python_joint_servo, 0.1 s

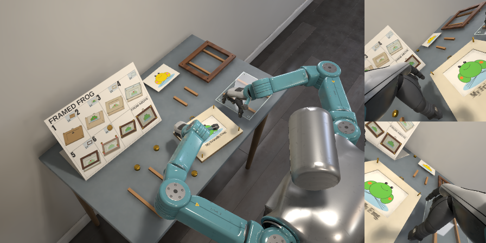R joints 98 60 -82 123 55 -80 77, 541 -245 77, 1 8 -100, 98 -20 0, 60, tips 15 -4 124, 15 98 125, 6 44 74. L joints 117 21 -104 97 66 -62 76, 594 17 83, -2 -7 -100, -98 19 1, 60, tips 15 4 124, 15 -98 125, 6 -43 74. Torso joints 187. Base. Camera 107 610 1234, 38 -46 -80, -77 -63 -1
right.servo_j([1.715, 1.050, -1.431, 2.147, 0.957, -1.402, 1.348])
right.gripper.move(0.060)
right.move_thumb(0.015, -0.004, 0.124)
right.move_index(0.015, 0.098, 0.125)
right.move_middle(0.006, 0.044, 0.074)
left.servo_j([2.038, 0.362, -1.817, 1.685, 1.160, -1.079, 1.321])
left.gripper.move(0.060)
left.move_thumb(0.015, 0.004, 0.124)
left.move_index(0.015, -0.098, 0.125)
left.move_middle(0.006, -0.043, 0.074)
torso.move(0.187)
base.move(0.000, 0.000, 0.000)

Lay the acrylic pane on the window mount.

right.servo_j([1.712, 1.055, -1.432, 2.143, 0.957, -1.394, 1.343])
right.move_thumb(0.015, -0.004, 0.125)
left.servo_j([2.037, 0.353, -1.817, 1.676, 1.161, -1.080, 1.320])
left.gripper.move(0.059)
base.move(0.002, -0.005, 0.000)
